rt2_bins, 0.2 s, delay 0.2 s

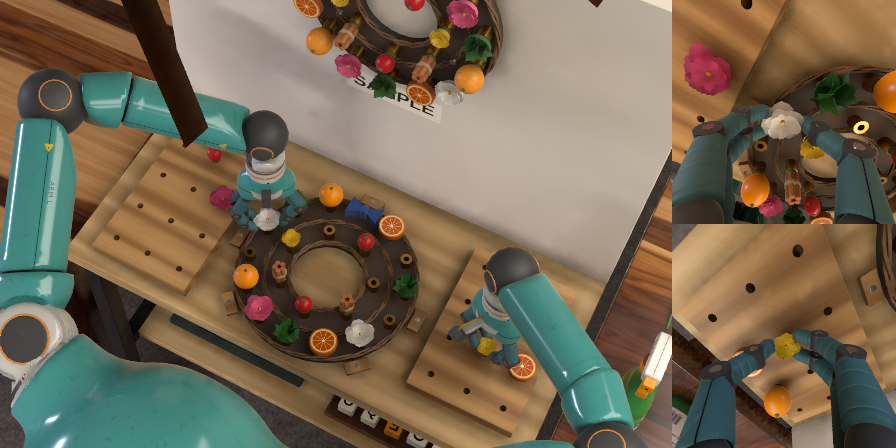R 468 -287 872, 0 0 -100, 50 87 0, 17, tips 0 -18 145, 12 17 146, -12 17 146. L 506 122 869, 0 1 -100, 50 -86 -1, 30, tips 0 24 145, 12 -24 146, -12 -23 146. Base. Camera -285 -397 2428, 46 23 -86, 47 -88 2

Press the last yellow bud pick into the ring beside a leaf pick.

0 129 142 153 128 128 128 250 128 127 129 128 129 128 128 129 128 128 128 150 128 128 128 181 128 128 128 128 127 128 128 128 128 128 128 128
